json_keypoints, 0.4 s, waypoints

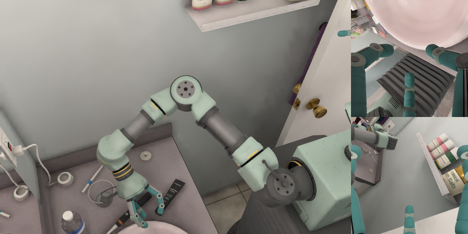R 281 -110 607, 27 96 -7, 92 -24 33, 142, tips 0 -82 147, 71 41 147, -71 41 147. L 150 558 178, -66 -24 -71, 60 40 -69, 56, tips 0 36 147, 31 -17 147, -31 -17 147. Camera -252 620 1137, 60 -22 -77, -34 -94 0
{"right": {"points": [248.2, -225.4, 615.4, 206.6, -91.1, 580.5, 355.0, -129.4, 633.4], "thumb": [0.0, -81.8, 146.7], "index": [70.7, 40.8, 146.7], "middle": [-70.7, 40.8, 146.7]}, "left": {"points": [229.0, 587.6, 263.8, 172.7, 573.4, 152.2, 127.4, 543.0, 204.4], "thumb": [0.0, 36.1, 147.0], "index": [31.0, -17.4, 146.6], "middle": [-31.0, -17.4, 146.6]}}

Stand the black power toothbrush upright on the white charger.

{"right": {"points": [248.0, -225.1, 615.4, 206.5, -90.8, 580.5, 354.9, -129.0, 633.5]}, "left": {"points": [240.6, 598.8, 242.7, 248.9, 595.1, 117.1, 184.1, 560.7, 136.8], "index": [31.4, -17.5, 146.7], "middle": [-31.4, -17.5, 146.7]}}
